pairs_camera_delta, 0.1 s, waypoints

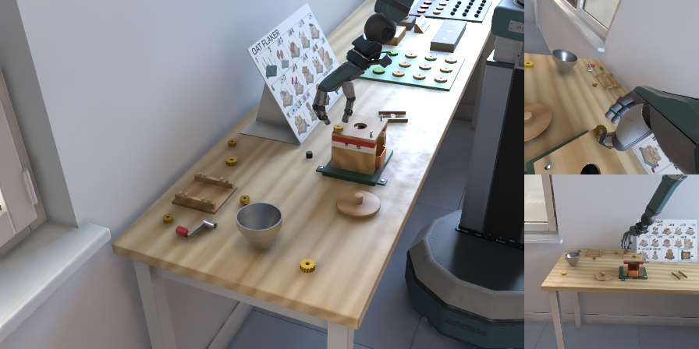R 182 -140 1481, 6 94 34, -100 8 -5, 29, tips 15 25 124, 21 69 126, 4 69 125. Base. Camera 849, -5 -84 -54

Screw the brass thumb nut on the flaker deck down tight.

position x=+1 y=+2 z=-1 rotation rx=+6.0 ry=-9.3 rz=-2.8 grip=-1 thumb thumb_x=+0 thumb_y=+0 thumb_z=+0 index index_x=+0 index_y=+0 index_z=+0 middle middle_x=+0 middle_y=-1 middle_z=+0 | base forward=+0 left=+0 turn_left=+0.0
